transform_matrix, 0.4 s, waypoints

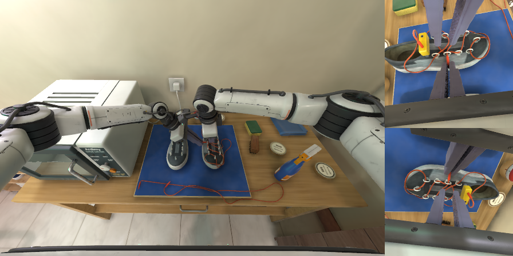R 513 -84 131, 21 -18 -96, 98 3 21, 18. L 517 -35 87, 2 -62 -78, -100 1 -3, 5. Base. Head 0 49. Camera 148 1 609, 66 0 -75, 0 -100 0
right matrix: 0.013 0.978 0.208 0.513 0.982 0.026 -0.185 -0.084 -0.186 0.207 -0.961 0.131; gripper: 0.018
left matrix: -0.022 -1.000 0.020 0.517 -0.781 0.005 -0.624 -0.035 0.624 -0.030 -0.781 0.087; gripper: 0.005
base: 0.000 0.000 0.000
head: 0.002 0.850

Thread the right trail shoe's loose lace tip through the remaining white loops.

right matrix: 0.011 0.978 0.207 0.514 0.999 -0.018 0.032 -0.077 0.035 0.207 -0.978 0.131
left matrix: -0.025 -1.000 0.019 0.517 -0.848 0.012 -0.530 -0.020 0.529 -0.029 -0.848 0.096; gripper: 0.000
head: 0.000 0.849
